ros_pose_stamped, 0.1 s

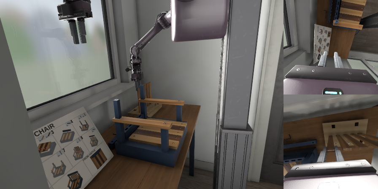R 453 -423 229, -1 -1 -100, -20 -98 1, 25. L 456 189 578, 0 0 -100, -100 8 0, 22. Base. Camera 57 740 546, 29 -91 -29, -96 -28 -7
right_pose: {position: {x: 0.4525, y: -0.4229, z: 0.2286}, orientation: {x: 0.995, y: -0.101, z: -0.004, w: 0.004}}
right_gripper: {position: 0.0248}
left_pose: {position: {x: 0.4563, y: 0.1891, z: 0.5777}, orientation: {x: 0.679, y: -0.734, z: 0.002, w: 0.000}}
left_gripper: {position: 0.0225}
base: {forward: 0.0000, left: 0.0000, turn_left: 0.000}

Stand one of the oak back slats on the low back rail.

right_pose: {position: {x: 0.4530, y: -0.4233, z: 0.2452}, orientation: {x: 0.995, y: -0.101, z: -0.003, w: 0.004}}
right_gripper: {position: 0.0003}
left_pose: {position: {x: 0.4562, y: 0.1890, z: 0.5778}, orientation: {x: 0.679, y: -0.734, z: 0.003, w: 0.001}}
base: {forward: -0.0001, left: 0.0000, turn_left: 0.000}
